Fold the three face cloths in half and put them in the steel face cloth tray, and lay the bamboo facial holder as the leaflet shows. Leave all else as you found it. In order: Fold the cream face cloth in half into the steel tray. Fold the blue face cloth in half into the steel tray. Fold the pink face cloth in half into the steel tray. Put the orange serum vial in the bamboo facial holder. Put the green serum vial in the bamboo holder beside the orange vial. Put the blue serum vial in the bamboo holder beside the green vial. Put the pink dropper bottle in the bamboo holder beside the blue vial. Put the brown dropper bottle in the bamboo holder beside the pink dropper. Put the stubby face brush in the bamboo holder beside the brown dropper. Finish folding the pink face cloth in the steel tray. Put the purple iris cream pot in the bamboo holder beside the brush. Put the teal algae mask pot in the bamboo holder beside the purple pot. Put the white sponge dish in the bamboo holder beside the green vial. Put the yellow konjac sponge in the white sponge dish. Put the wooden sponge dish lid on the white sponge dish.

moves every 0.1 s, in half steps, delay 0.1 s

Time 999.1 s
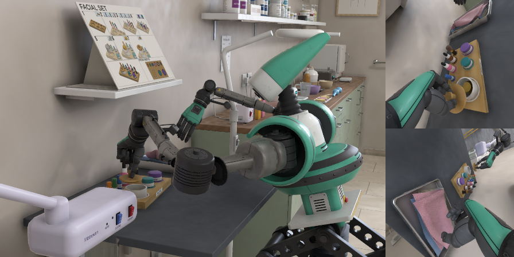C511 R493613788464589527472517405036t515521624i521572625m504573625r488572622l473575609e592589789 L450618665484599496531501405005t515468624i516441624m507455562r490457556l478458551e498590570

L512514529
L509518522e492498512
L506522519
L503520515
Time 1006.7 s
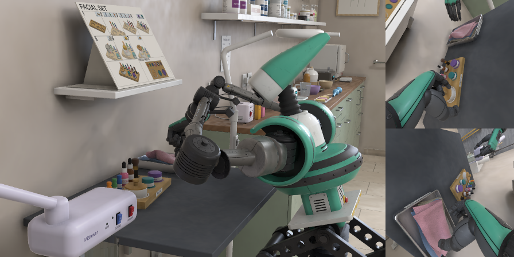C511 R502607779464589527472518406070t515504624i521589625m504589625r488589622l472591608e599587789 L490604666481598491545500411029t515484624i515423626m506457574r490460566l478461559e500582568

R538482461
R538486461
R537486458
R536488460
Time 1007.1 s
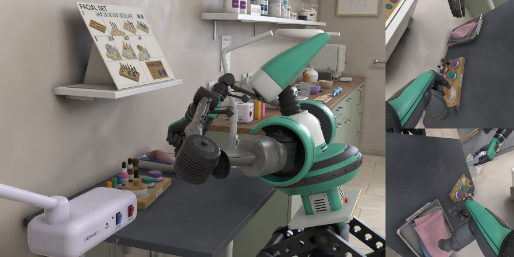C511 R509604771464589527472518406070t515504624i521589625m504589625r488589622l472592608e606586789 L490604666481598491545500411029t515484624i515423626m506457574r490460566l478461559e500582568

R533490465
R531490469
R528490472
R523492476
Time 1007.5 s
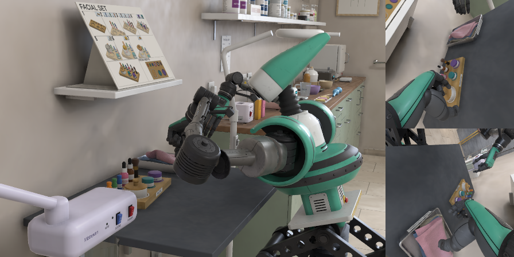C511 R516601764464589527472518406070t515504624i521589625m504589625r488589622l472592608e612585788 L490604666481598491545500411029t515484624i515423626m506457574r490460566l478461559e500582568

R512496486
hold
R500500500
hold
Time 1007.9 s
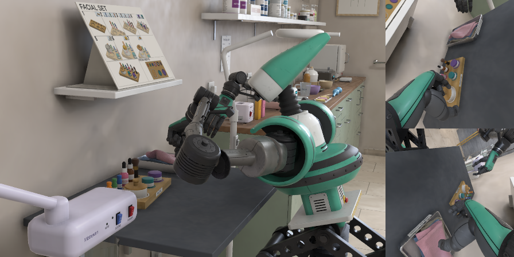C511 R519600760464589527472518406070t515504624i521589625m504589625r488589622l472592608e614585788 L490604666481598491545501411029t515484624i515423626m506457574r490460566l478461559e500582568

hold
hold
hold
hold
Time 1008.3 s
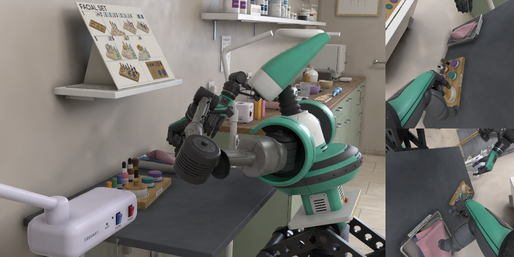C511 R519600760464589527472517405070t515504624i521589625m504589625r488589622l472592608e614585788 L490604666481598491545501411029t515484624i515423626m506457574r490460566l478461559e500582568

hold
hold
hold
hold
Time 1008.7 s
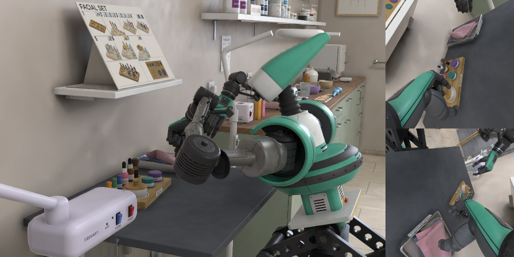C511 R519600760464589527472517405070t515504624i521589625m504589625r488589622l472592608e614585788 L490604666481598491545500411029t515484624i515423626m506457574r490460566l478461559e500582568

done
